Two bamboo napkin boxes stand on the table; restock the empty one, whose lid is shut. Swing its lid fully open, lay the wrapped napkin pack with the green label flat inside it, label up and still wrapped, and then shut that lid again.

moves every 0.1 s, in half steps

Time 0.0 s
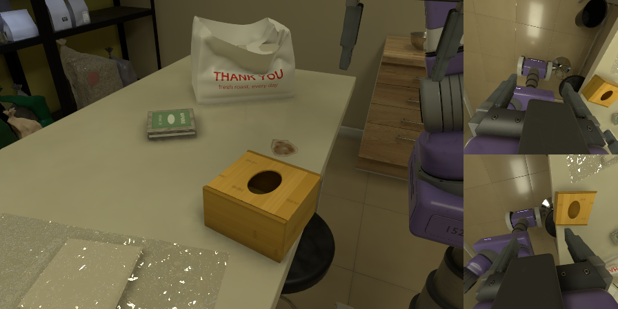C532 R549531350500600500409500541094e586484415 L599531292500600500409500541094e659489333

hold
R498520501503502508500
R494548505511504519500
R489564505514506527500
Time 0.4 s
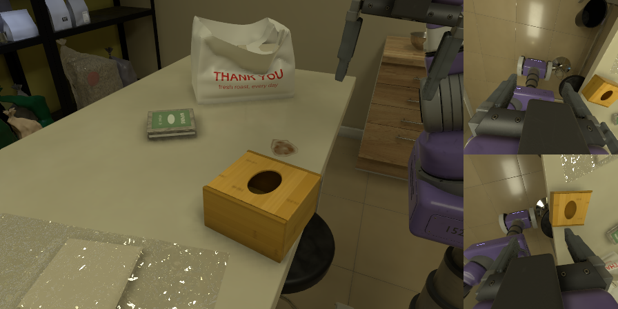C532 R548538351491599506410489543094e586484415 L599531292500600500409500541094e659489333

R489568505517506530500
R487566507517506530500
R486564508516506528500
R484562509514506529500
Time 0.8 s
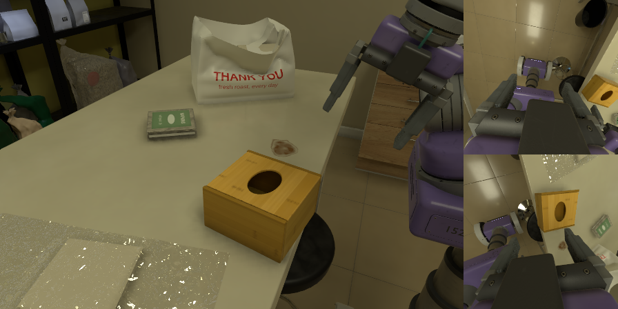C532 R545552353470594519417465544094e586484413 L599531292500600500409500541094e659489333

R483560510514504529500
R483556510516504528500
R483556510516506528500
R482554513516506528500
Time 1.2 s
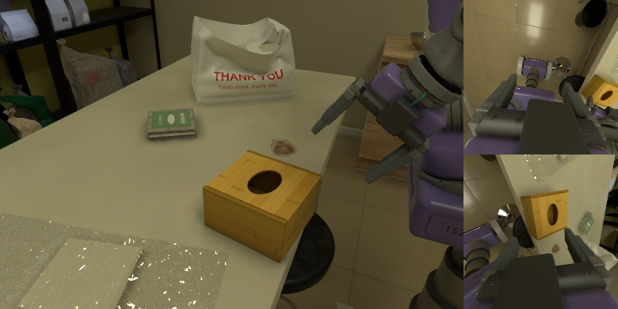C532 R542565355452582531429443541094e582484405 L599531292500600500409500541094e659489333

R482552513516506528500
R478550514513506525500
R475550516511504522500
R472548520511504519500
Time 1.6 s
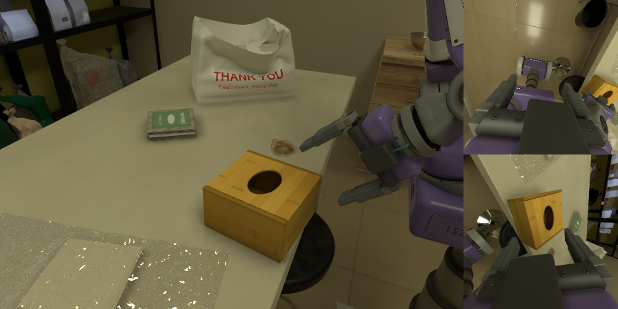C532 R537576358439569540442427537094e576486393 L599531292500600500409500541094e659489333

R469546522511504519500
R476532518508502514500
R489514508
hold
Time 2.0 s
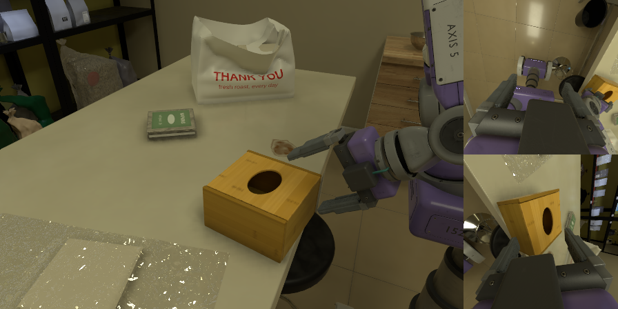C532 R532581361435562544449421534094e572489385 L599531292500600500409500541094e659489333

hold
R498500501
R484504509
R472508516500502500500
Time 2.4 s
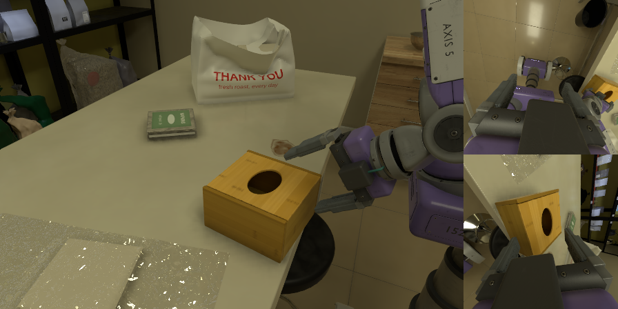C532 R530582363435562544449421535094e571489386 L599531292500600500409500541094e659489333

R473506517
R481502511
R490498507
R495494504
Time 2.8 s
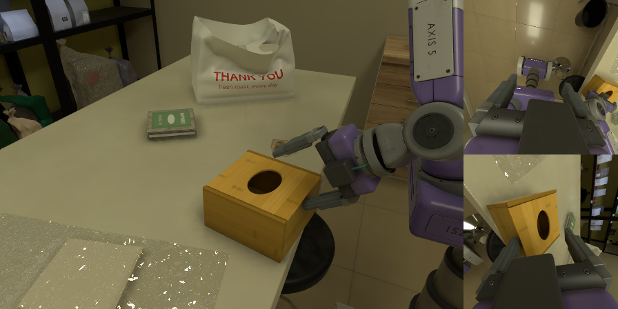C532 R527582365435562545449421535094e571489387 L599531292500600500409500541094e659489333

R497488502
R497484502
R497480502
R495476504
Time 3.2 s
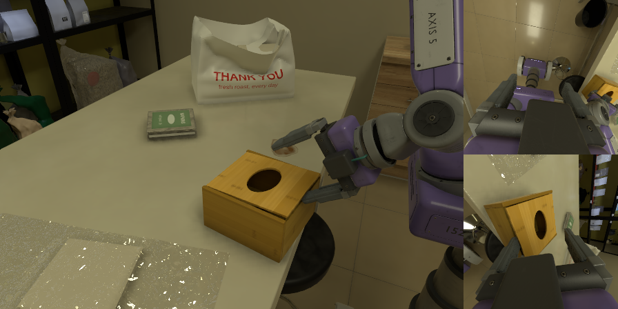C532 R526578365435562545449421535094e572488390 L599531292500600500409500541094e659489333

R494468505
R489458508
R479444515
R466434522
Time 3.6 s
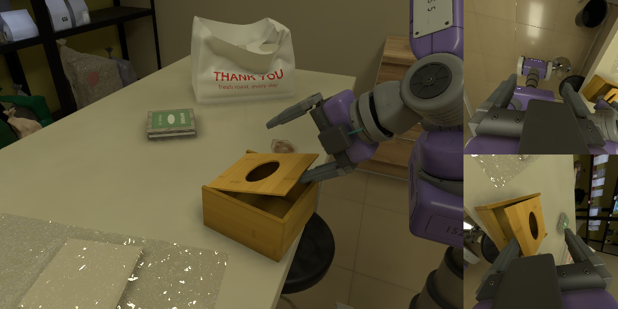C532 R523568368435562545449421535094e576486397 L599531292500600500409500541094e659489333

R457432529
R450436534
R447444536
R445452537
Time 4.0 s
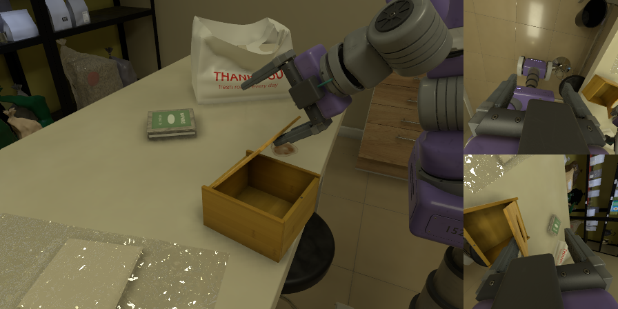C532 R512555375436562545449422535094e581484407 L599531292500600500409500541094e659489333

R443464537
R441474538
R445484537
R452490532
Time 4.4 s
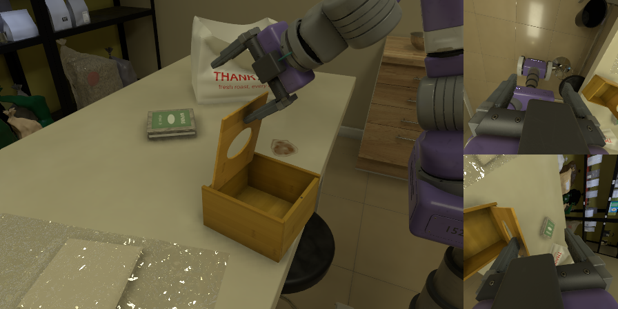C532 R500550383436562545449422535094e583484410 L599531292500600500409500541094e659489333

R460494527
R470498520
R479500512
R494500505500500500466
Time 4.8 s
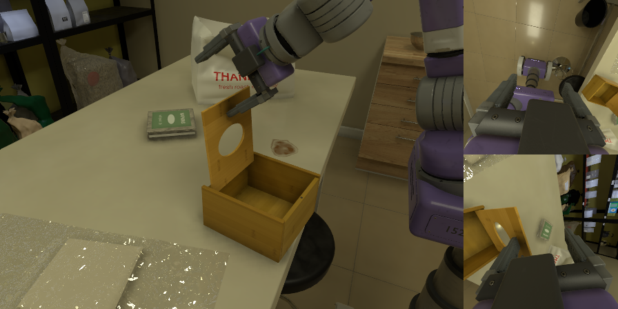C532 R495549387435562545449421535094e582484410 L599531292500600500409500541094e659489333

R527494483
R558490468502496499500
R565498495505490489500
R560510538509484479500
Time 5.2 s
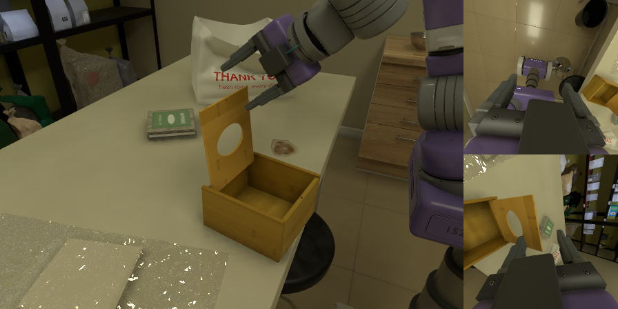C532 R505549385436564543443423530060e585484413 L599531292500600500409500541094e659489333

R556520573510484476500
R556526590508484477500
R555528596508484477500
R549528595511482477500
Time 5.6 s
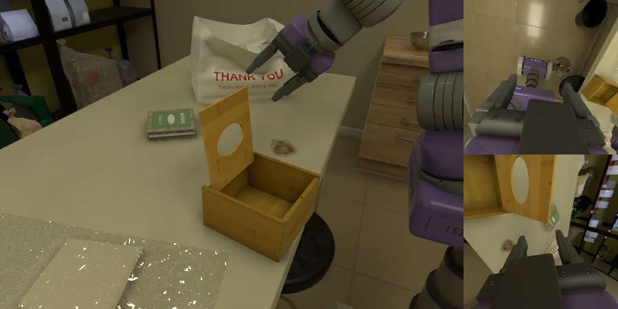C532 R517554404443572540428433517060e599486429 L599531292500600500409500541094e659489333

R531530591511482477500
R507532589510484476500
R479534590510484476500
R457532591509484479500
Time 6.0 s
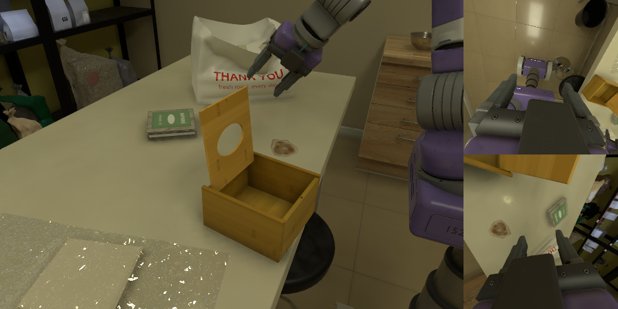C532 R517561424451578538416446502060e607489437 L599531292500600500409500541094e659489333

R440532588510484480500
R430532581509484481500e442496485
R423534568509484481500e423496472
R423532554509484481500e414496456
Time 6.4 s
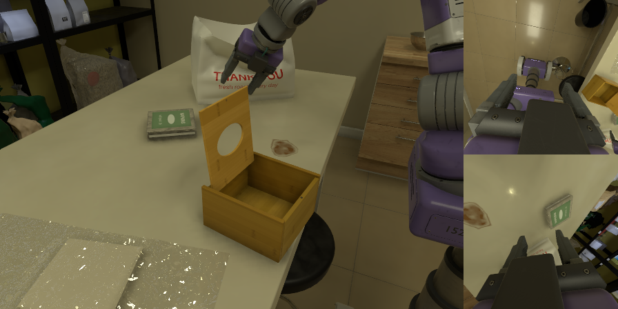C532 R502569441459583537409460489060e596489434 L599531292500600500409500541094e660489333

R439522535508488487500e428496456
R458514521506492491500e449496458
R469512512503494493500e458496452
R471512511503496493500e457496440
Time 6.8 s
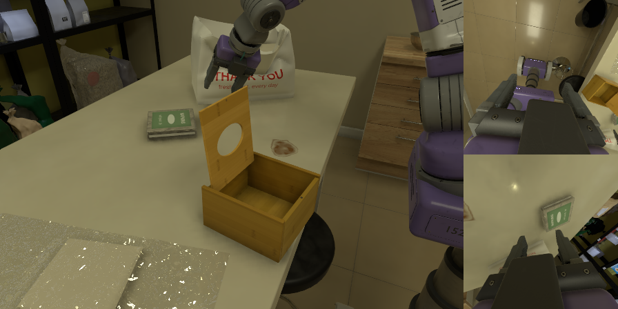C532 R494573446463585538407468482060e583488424 L599531292500600500409500541094e659489333

R471516511503496493500e445496411
R469508512504494495500e441500385
R465504516505494496500e437514393
R463510517504494495500e441526432
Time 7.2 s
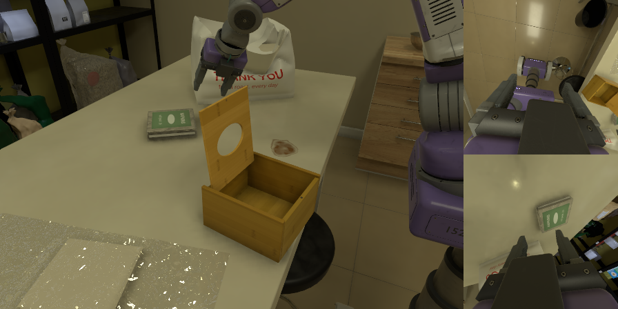C532 R487575449466585539406472478060e570489403 L599531292500600500409500541094e659489333

R466518517503494493500e445530466
R467518516503494493500e453530480
R458518521506492491500e445540486
R438526527507488485500e426562497
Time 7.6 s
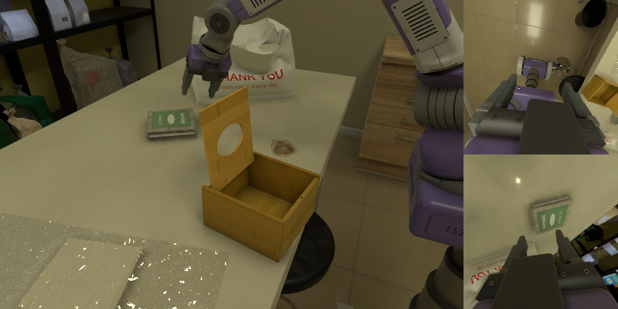C532 R480578453469586540406478473060e558496397 L599531292500600500409500541094e659489333

R420534536507486483500e413582509
R415540542507486483500
R421538540507486483500
R433530534507488485500
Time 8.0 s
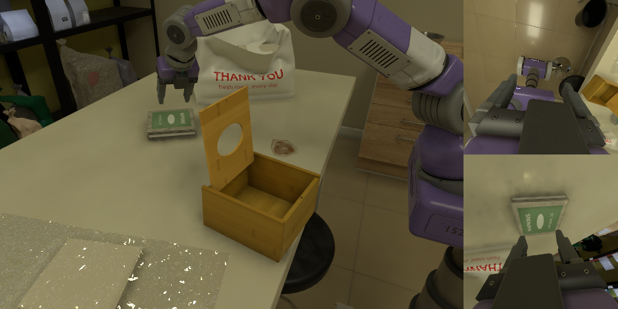C532 R463586461477588541407493463060e540516402 L599531292500600500409500541094e660489333

R441522528506490488500
R454518521504492492500
R477512512
R492502503
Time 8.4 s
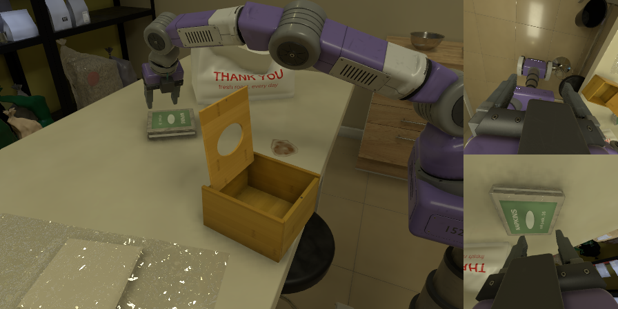C532 R453591466481589542409500458060e533533410 L599531292500600500409500541094e660489333

hold
hold
hold
R502540496
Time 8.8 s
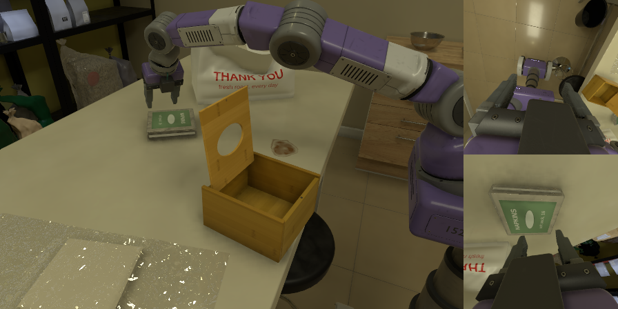C532 R453591466480588542409500458060e533533410 L599531292500600500409500541094e659489333

R507574493
R505568494
R500538497
R502520499
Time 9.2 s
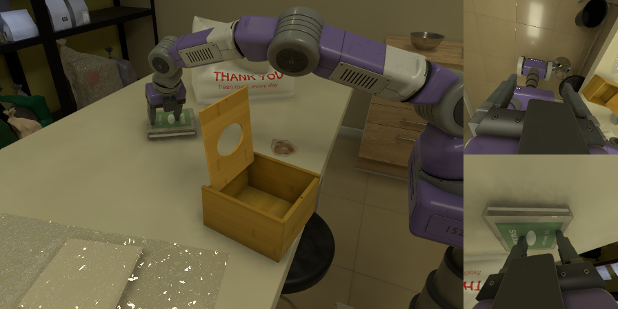C532 R454603465480588542409500458060e531535408 L599531292500600500409500541094e659489333

R508508497500502500500
R537504483496514498500
R569504469489524495500
R588502461486530495500e523438456
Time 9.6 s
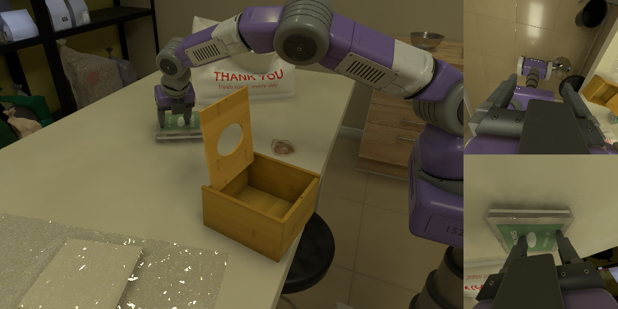C532 R464604460486591540405499469060e533529403 L599531292500600500409500541094e659489333

R591502459486532495500
R589502460488532497500
R588504461488530497500
R588504461486530495500
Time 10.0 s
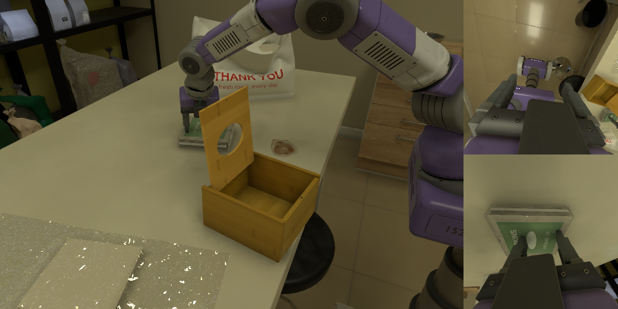C532 R481604452495594535401499489060e540516396 L599531292500600500409500541094e659489333

R588502461485532496500
R588502461486532498500
R587502459487530499500
R585504458487530499500e542456494
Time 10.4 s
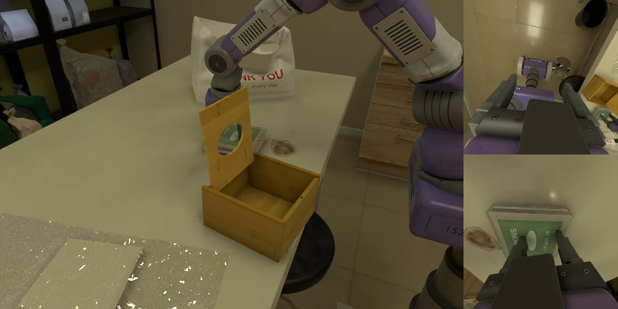C532 R499604444503597525401500512060e549505394 L599531292500600500409500541094e659489333

R585502458487530502500e546458499
R584502459487530502500
R585502460487530502500
R585502460488532504500
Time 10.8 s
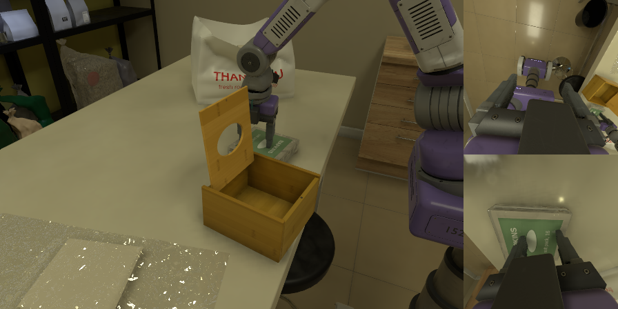C532 R520605433505599514407499537060e560495396 L599531292500600500409500541094e659490333

R581502461488530504500
R562502470490522503500
R542500479494516502500e537480535
R533502484496512501500e525488514
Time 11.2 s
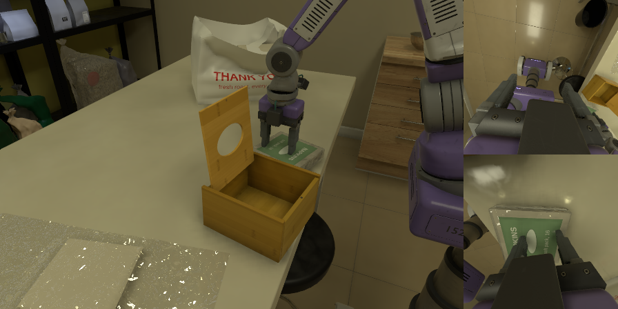C532 R532605427503600507414499551060e572488404 L599531292500600500409500541094e659489333

R531502482496510501500e517492490
R534502483496512501500e512492469
R551500475495518504500
R568500468492524506500
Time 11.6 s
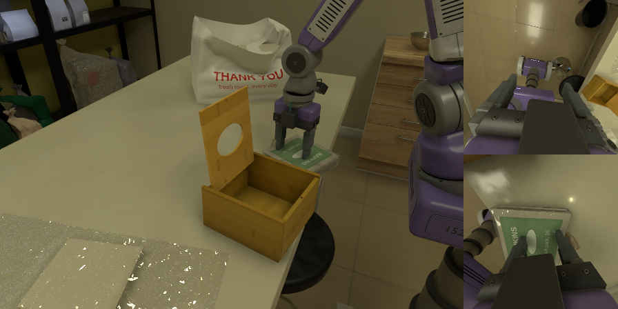C532 R541605423502600503421500561060e575486398 L599531292500600500409500541094e659489333

R552500472492518506500
R522500489497508502520
R503486500
R498466501502502499500
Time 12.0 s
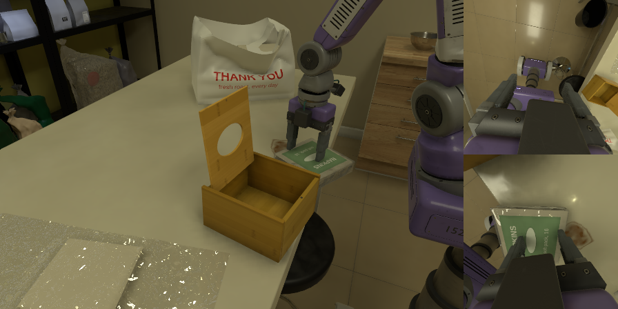C532 R546603420500600500425500566075e580484391 L599531292500600500409500541094e659489333

R499462498504514502500
R498472497506526505500
R496484495508532504500
R494488495508534504500
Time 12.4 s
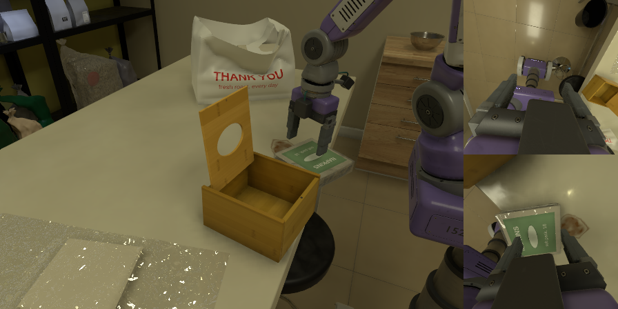C532 R546598420498600505437495577080e583485380 L599531292500600500409500541094e659489333

R493490490509534506500
R495490486509532506500
R495490484508532504500
R493492483508534504500
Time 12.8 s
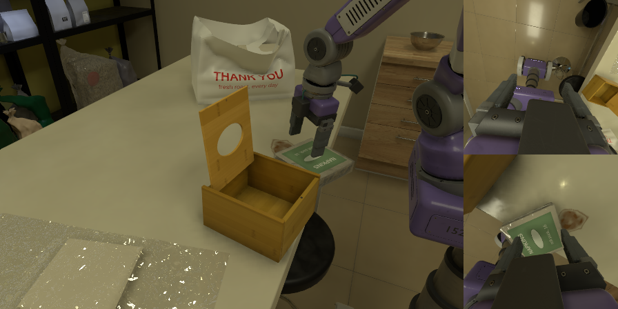C532 R545595417496599512459488590080e585488368 L599531292500600500409500541094e659489333

R491492484509534506500
R494490482511532505500
R496490481515526507500
R498488480522518506500
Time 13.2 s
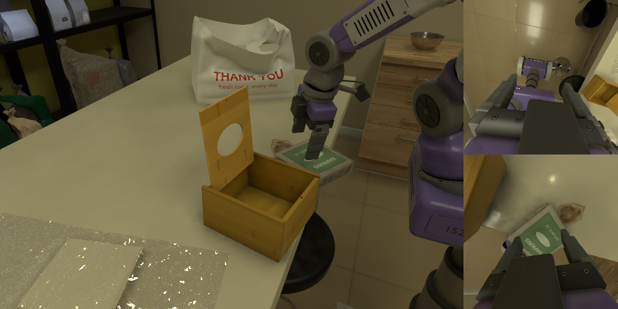C532 R543593413496597524483476596080e587495354 L599531292500600500409500541094e659489333

R503488473528508504500
R510486466531502505500
R519486459534500505500
R528486453534500505500
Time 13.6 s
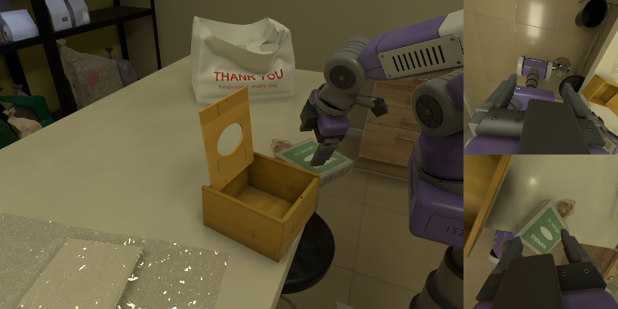C532 R546590405493588547487453587080e601510334 L599531292500600500409500541094e659489333

R530486449534500505500
R531486448534500505500e606614448
R521490465524500502500
R509496486
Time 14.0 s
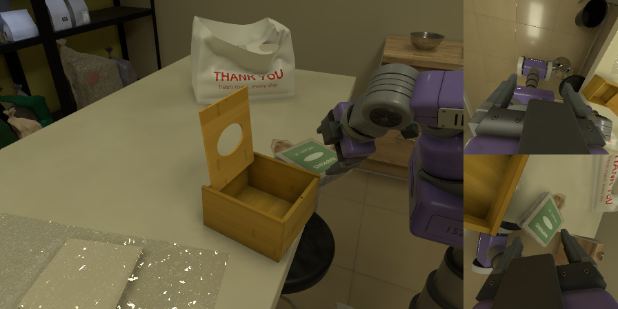C532 R551587396490576564489435576080e621531322 L599531292500600500409500541094e659489333

hold
hold
R507526500515498504500
R518548497532498506500
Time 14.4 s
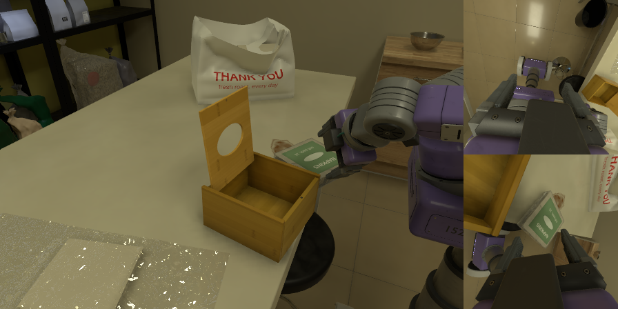C532 R552591396489571569489430570080e623535321 L599531292500600500409500541094e659489333

R519554499537498507500
R514548502536498506500
R512542506536498506500e540592503
R511538509536498506500e529570509
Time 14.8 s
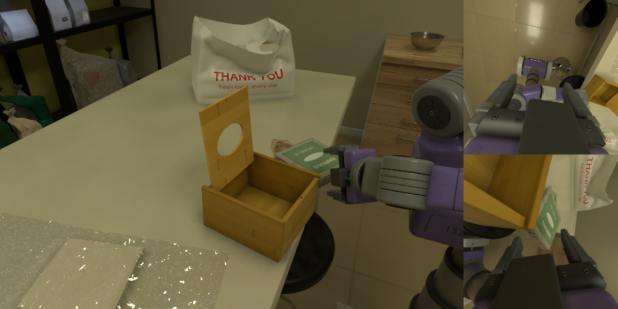C532 R555600396485551585492414550080e633559320 L599531292500600500409500541094e659489333

R509532509537498507500e519552509
R507526510537500507480e510550507
R506520515535500507500e507548507
R506516523534500505500e501554509
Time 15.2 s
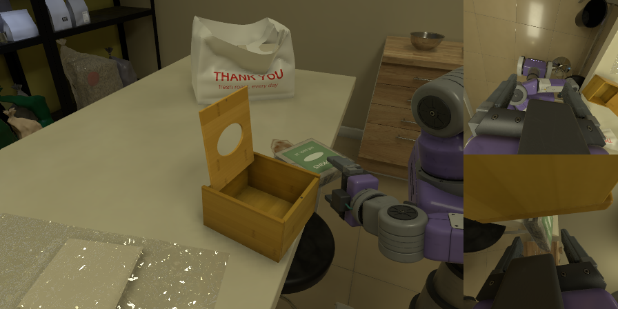C532 R557606399483524595496403524080e636571322 L599531292500600500409500541094e659489333

R506512535534500505500e499554508
R506508545532500506500e491552509
R502504540522500504485e488534504
R498500528511500502500e486514498
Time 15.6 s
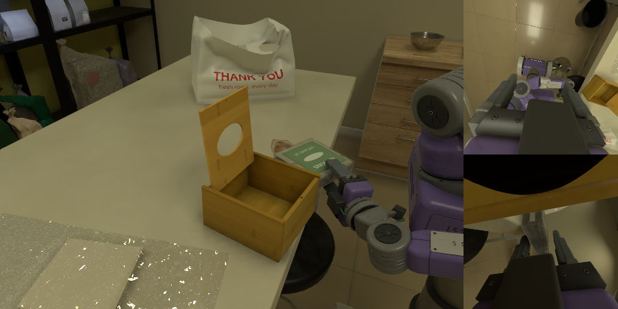C532 R558608407482502598500400502049e635582324 L599531292500600500409500541094e659489333

R499498513
R501500504
R500500500
R500500500500500500469
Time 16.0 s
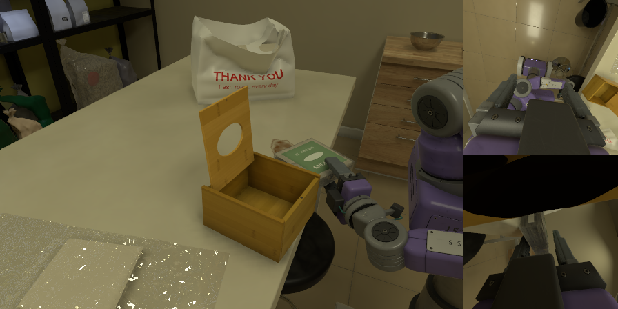C532 R558607409482500598500400500050e633582323 L599531292500600500409500541094e659489333

hold
hold
hold
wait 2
R500500500500500500496
